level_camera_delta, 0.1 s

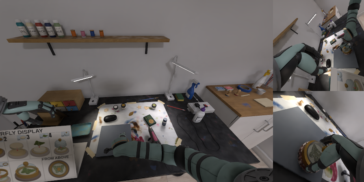R -82 675 314, -1 100 0, 1 0 100, 74, tips 13 -3 104, 18 83 105, 3 84 105. L -350 327 243, 13 98 11, -73 17 -66, 30, tips 13 -18 105, 18 -61 105, 4 -60 105. Base. Camera 711, 1 60 80, 100 -2 0

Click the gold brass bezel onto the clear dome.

R501510499499500500485t503551490i499466498m501484500 L500501501500500500499t500499500i500500500m500500500 B500500500
